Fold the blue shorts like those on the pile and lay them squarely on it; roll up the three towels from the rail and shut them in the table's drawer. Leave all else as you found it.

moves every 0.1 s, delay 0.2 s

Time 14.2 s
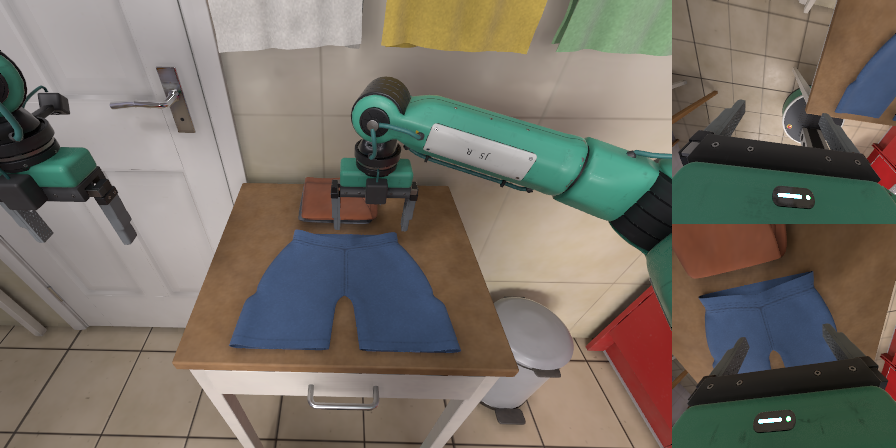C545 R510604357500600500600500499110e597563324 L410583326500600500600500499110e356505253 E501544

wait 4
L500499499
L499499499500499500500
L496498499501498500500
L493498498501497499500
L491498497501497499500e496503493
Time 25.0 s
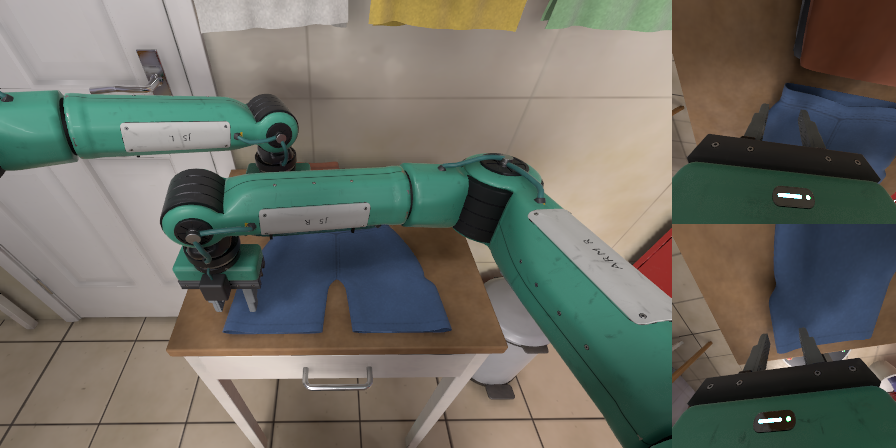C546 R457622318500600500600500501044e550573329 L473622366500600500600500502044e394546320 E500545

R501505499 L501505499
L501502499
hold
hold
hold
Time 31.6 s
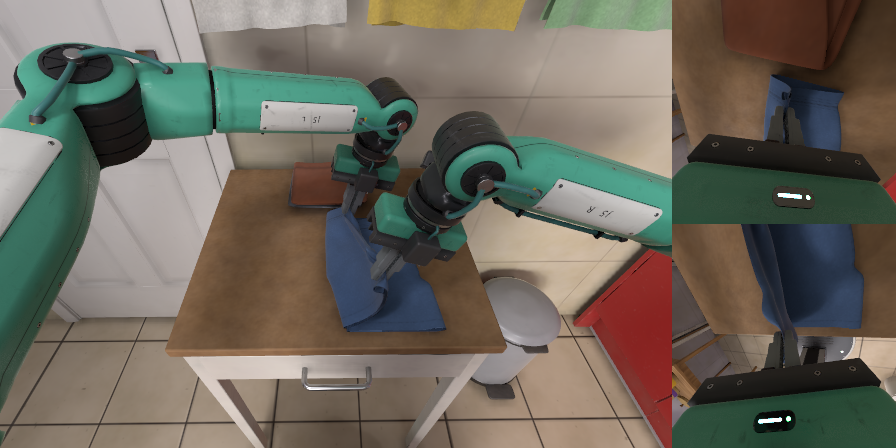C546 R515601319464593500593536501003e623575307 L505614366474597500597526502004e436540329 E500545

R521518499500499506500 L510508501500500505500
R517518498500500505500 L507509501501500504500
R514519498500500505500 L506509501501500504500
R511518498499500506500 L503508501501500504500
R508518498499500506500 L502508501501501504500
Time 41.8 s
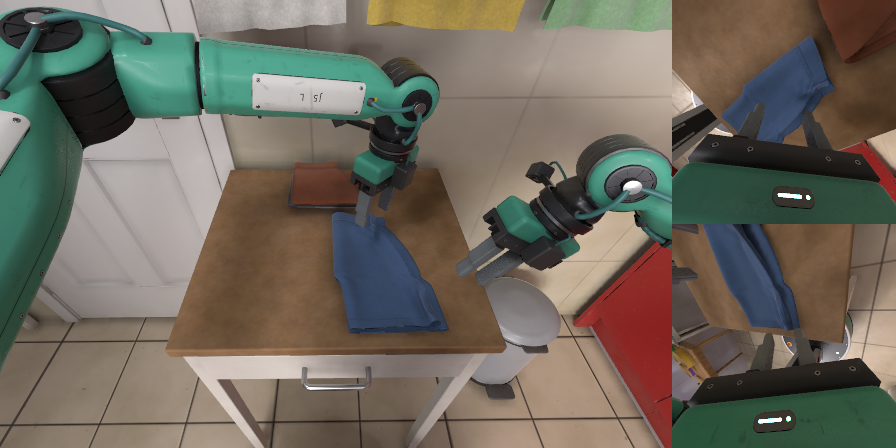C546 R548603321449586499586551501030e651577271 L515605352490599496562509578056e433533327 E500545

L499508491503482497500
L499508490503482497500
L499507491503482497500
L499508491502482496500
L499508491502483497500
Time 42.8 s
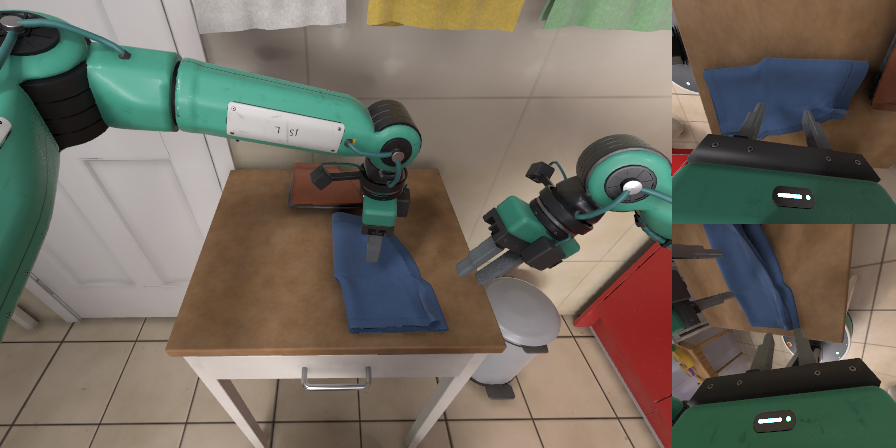C546 R548603321449586499586551501030e651577271 L515615343499600500507500600056e427534327 E500545

L499515496e504503501
L500513498500498500500
L499511499
L499508500
L499505500
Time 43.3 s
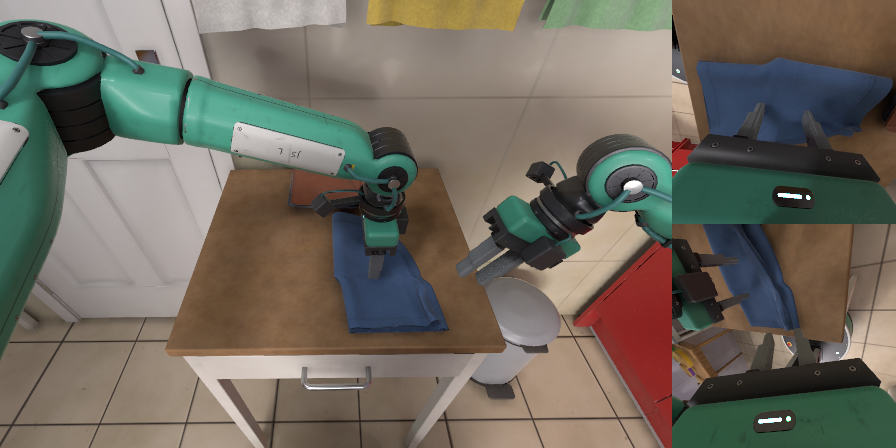C546 R548603321449586499586551501030e651577271 L515623341499600500498500600056e428536328 E500545

L499503499
L499501499
hold
hold
hold
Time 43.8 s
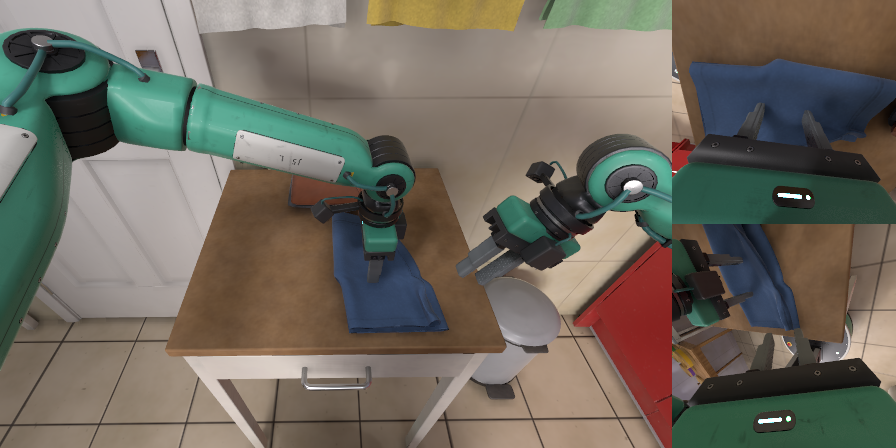C546 R548603321449586499586551501030e651577271 L515625341499600500498500600056e428537328 E500545

hold
L499501499
L499502499
L499503499
L500503499
L499503499
L499503499
L499503499
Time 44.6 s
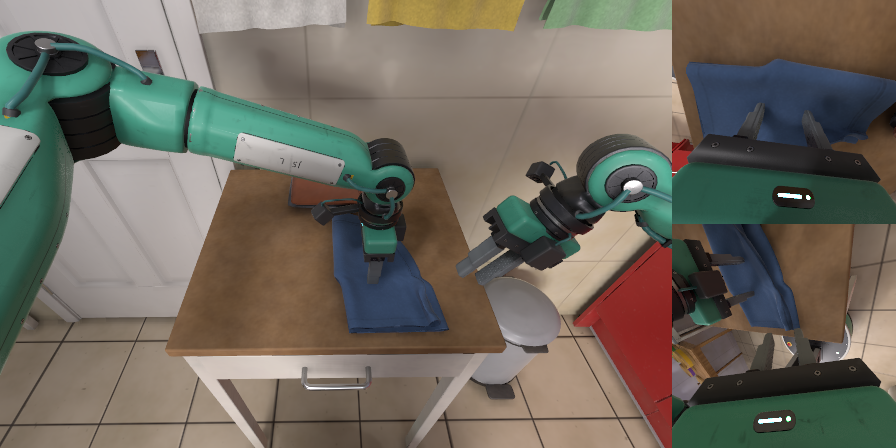C546 R548603321449586499586551501030e651577271 L515626341499600500498500600056e429538328 E500545

L499504499
hold
hold
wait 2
L499503499
hold
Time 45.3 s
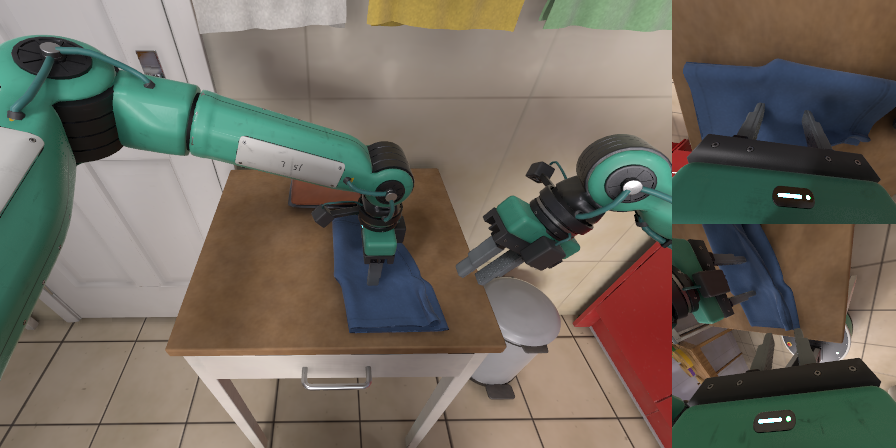C546 R548603321449586499586551501030e651577271 L515627341499600500498500600056e429539329 E500545

hold
L499503499500500500490
L499503499500500500490
L499503499500500500490
L499503499501500500490
L499503499501500500490
L499503499500500500490
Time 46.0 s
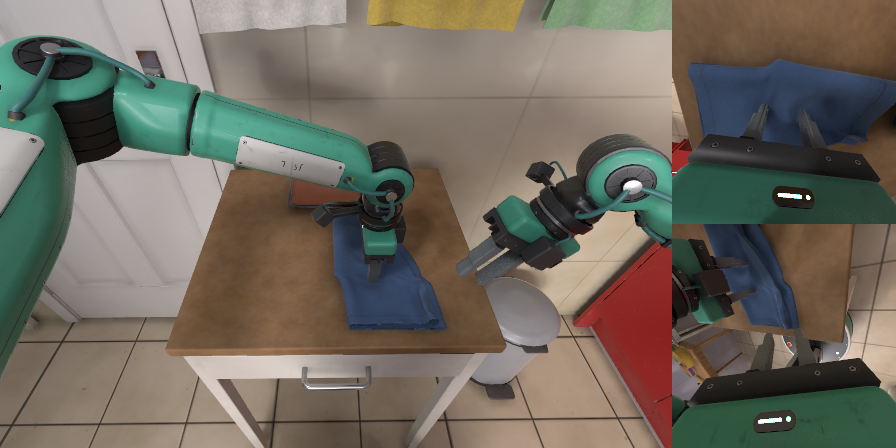C546 R548603321449586499586551501030e651577271 L515627341499600500498500600037e429539329 E500545

L499503499500500500490
L498503499500500500490
L498503499500500500490
L498503500500500500491
L498503500500500500491
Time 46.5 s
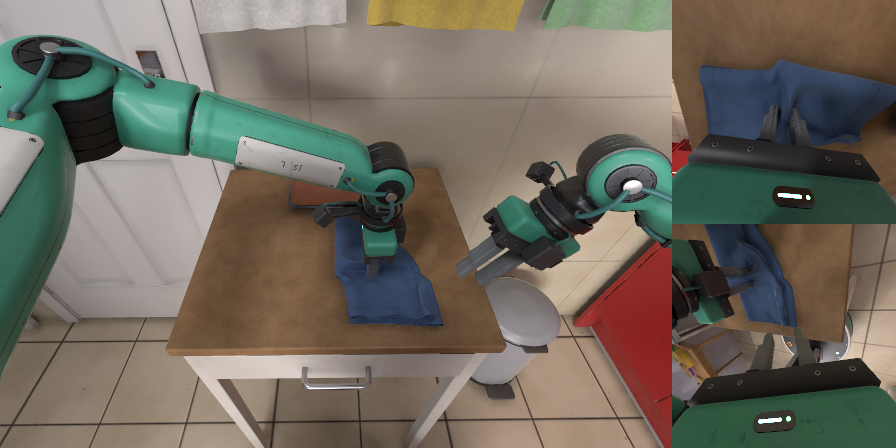C546 R548603321449586499586551501030e651577271 L515627341500600500498500600018e429539329 E500545

R499499499 L499503499500500500494
L499503499500500500494
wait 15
L499502498
L499500498
L499497499
L499493499
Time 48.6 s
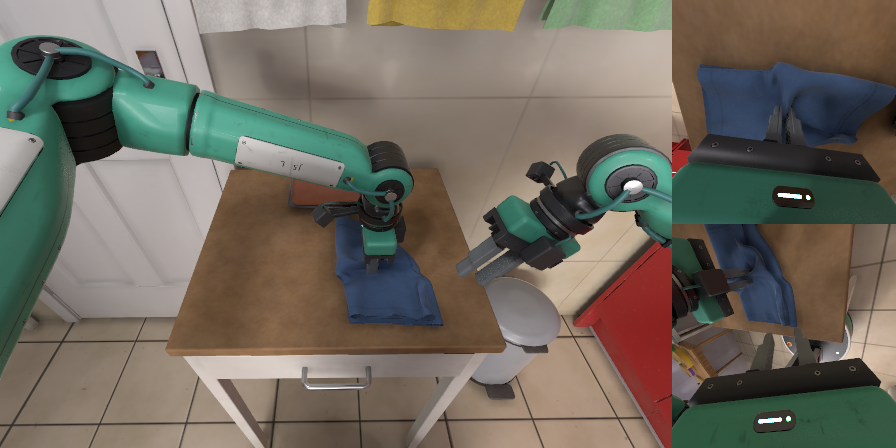C546 R548603321449586499586551501030e651577271 L515627341500600500498500600007e429539329 E500545

L499487498
L499483498
L499482499
L499482499
L499481499
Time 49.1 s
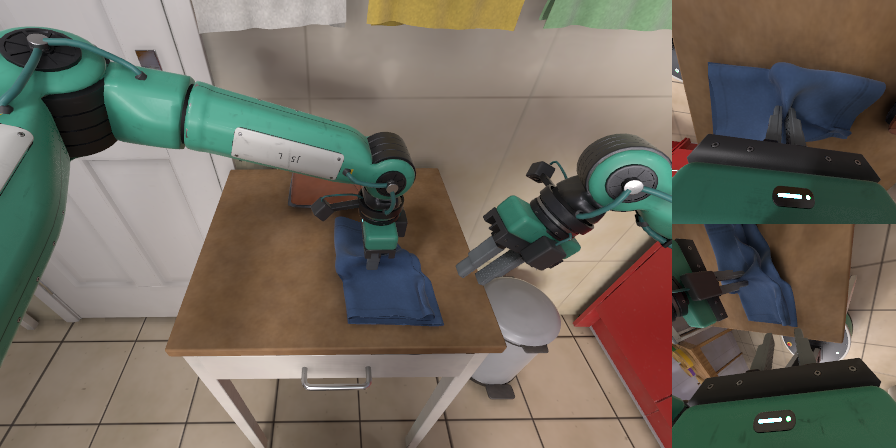C546 R548602320449586499586551501030e651577271 L515622341500600500498500600007e427536328 E500545

L499480499500501500500
L499480499501501500500
L498480499503500500500
L498479500504500500500
L497477501505500500500
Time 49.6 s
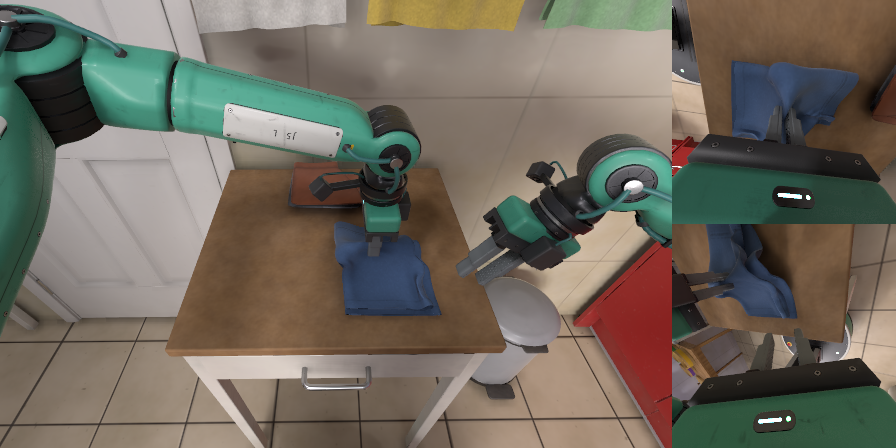C546 R548603320449586499586551501030e651577271 L515613341500600500499500600007e426532326 E500545

L496478502505500500500
L496478503505500500500
L496480503505500500500e498484494
L495480503506500500500
L493482505508500500500
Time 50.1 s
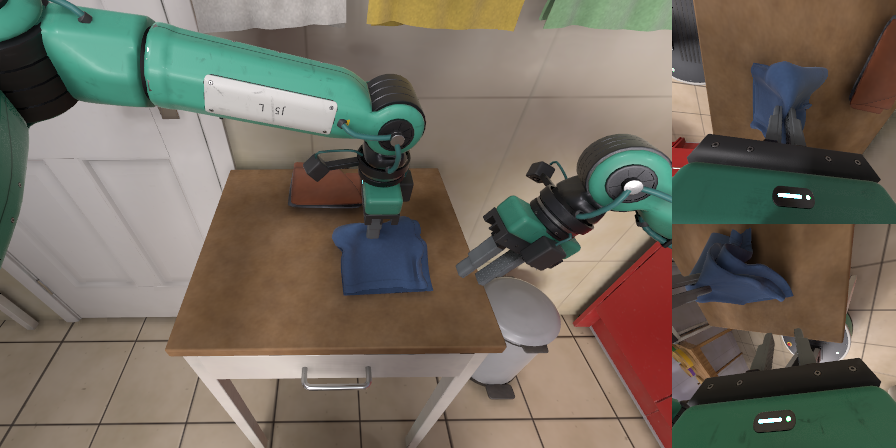C546 R548603321449586499586551501030e651577271 L514601343500600509499491600007e424522323 E500545

L491483508510500500500
L489484511511500500500
L488485514511500500500
L486486516511500501500
L484488518510500501500
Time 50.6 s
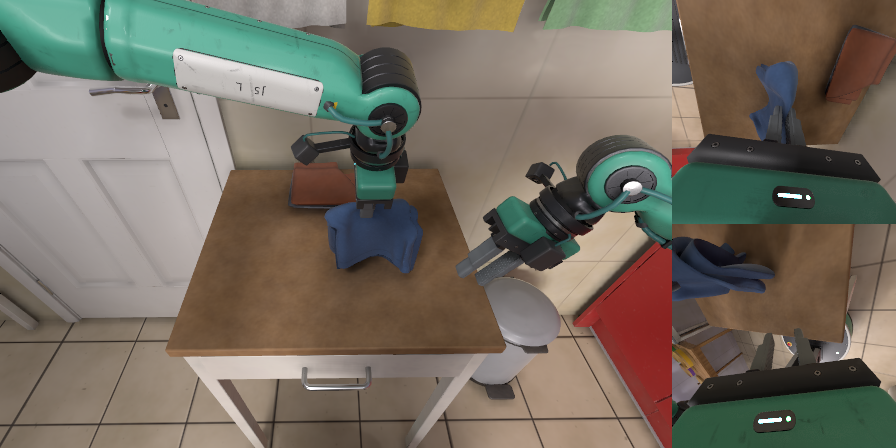C546 R548603321449586499586551501030e651577271 L510593347500597523499477597007e421516320 E500545

L485489517509500500500
L487492514508500500500
L491494510506500500500
L494496506
hold
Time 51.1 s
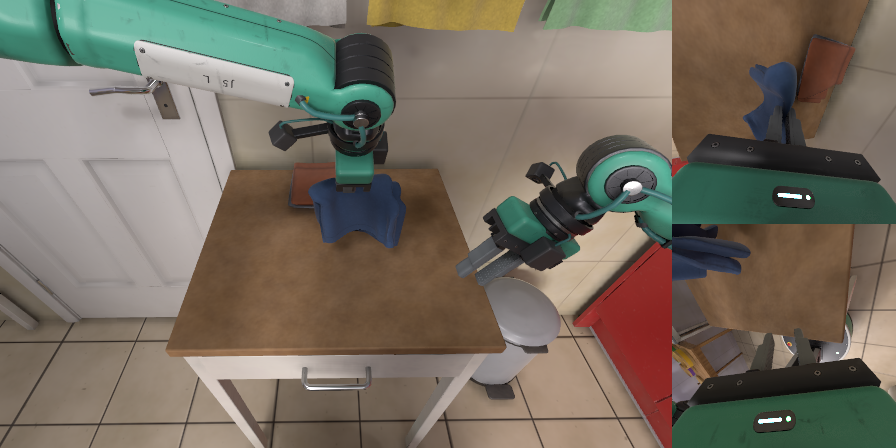C546 R548603321449586499586551501030e651577271 L503588356499591541499459591007e415512316 E500545

L498499500501500500500
L499499499
hold
hold
hold
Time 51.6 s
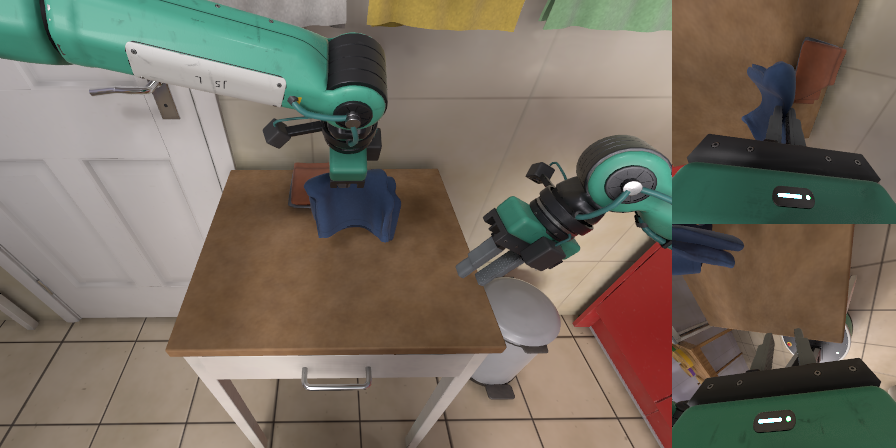C546 R548603321449586499586551501030e651577271 L502587357499591542499458591007e414512316 E500545

hold
hold
hold
hold
hold
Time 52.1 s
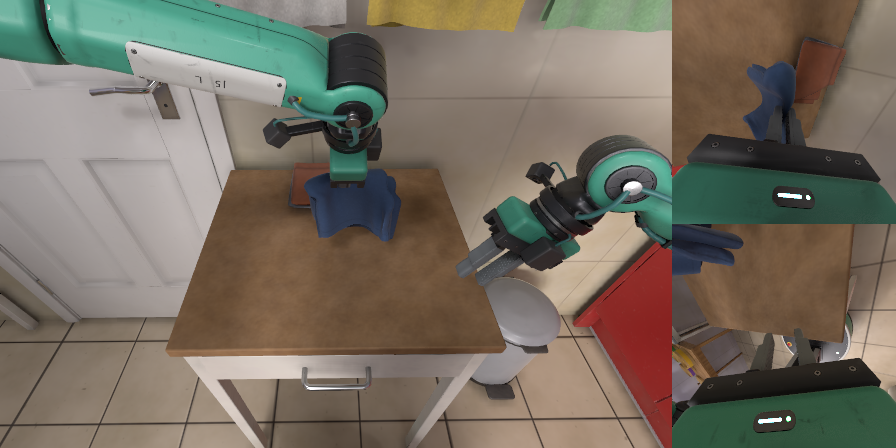C546 R548603321449586499586551501030e651577271 L502587357499591542499458591007e414512316 E500545

hold
hold
hold
hold
hold
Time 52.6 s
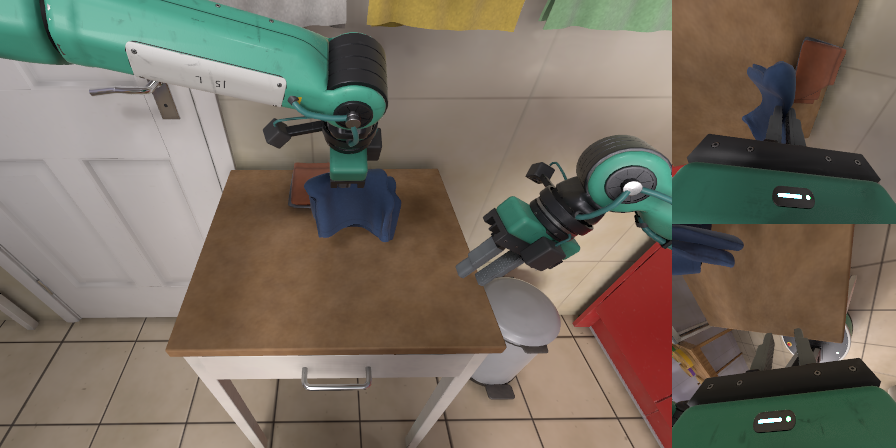C546 R548603321449586499586551501030e651577271 L502587357499591542499458591007e414512316 E500545

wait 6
L498498500
L497498501502500500500
L496498504504500500500
L494497506505500500500
L492496509507500499500
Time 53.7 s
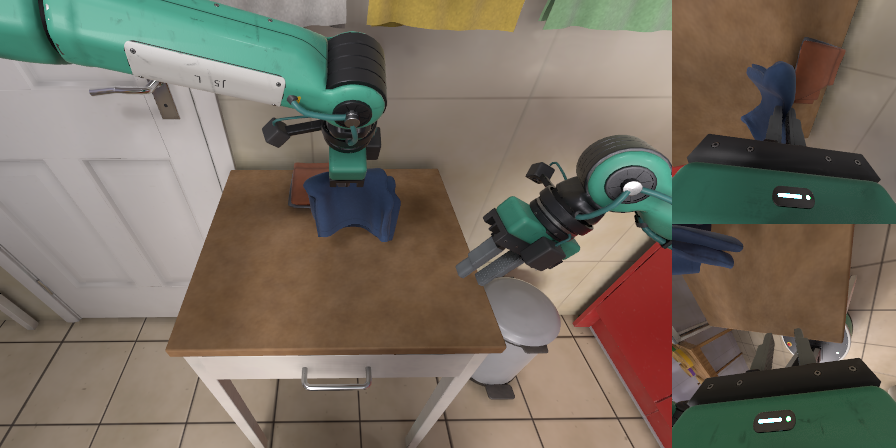C546 R548603321449586499586551501030e651577271 L502587358499590543499457590007e414512316 E500545

L491497512509500499500
L490497514510500500500
L491497515510500500500e499498498
L492497516509500500500e499498498
L492498516509500500500
